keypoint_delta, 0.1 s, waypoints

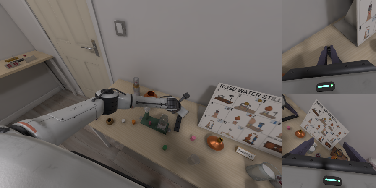R 573 284 -2, 27 55 79, 91 -41 -2, 128. L 294 560 392, 57 73 39, 57 0 -82, 14. Base. Head 20 46. Camera 1341, 0 72 70, 100 0 0

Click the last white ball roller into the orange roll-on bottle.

R500500500 L460451510490502512506502489 B500500500 E498500
